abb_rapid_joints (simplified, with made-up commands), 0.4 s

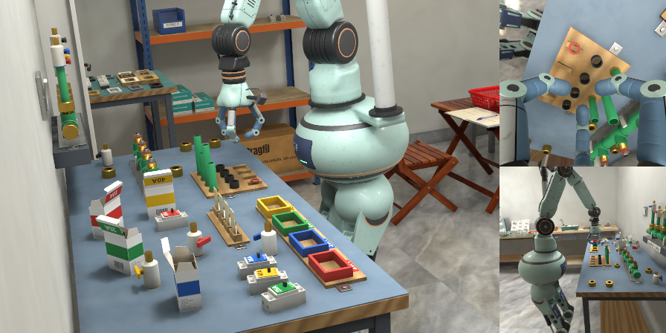R joints -29 17 128 -5 31 32, 327 182 127, 1 0 -100, 100 2 1, 33, tips 0 -24 133, 21 12 133, -21 12 133. Torso joints 319. Base. Camera 714 1767 574, -24 -92 -30, -96 27 -8
MoveAbsJ [-29.2,17.0,128.1,-4.7,30.8,32.0], v10, fine, tool0;
g_MoveTo 32.6;
Set_thumb [0.0,-24.3,132.8];
Set_index [21.0,12.3,132.8];
Set_middle [-21.0,12.1,132.7];
Set_torso [318.9];
Set_base [0.0,0.0,0.0];

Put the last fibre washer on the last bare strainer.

MoveAbsJ [-33.2,24.2,131.8,-6.6,20.3,38.2], v200, fine, tool0;
g_MoveTo 32.9;
Set_thumb [0.0,-24.2,132.8];
Set_index [21.6,11.5,132.8];
Set_middle [-21.6,11.4,132.7];
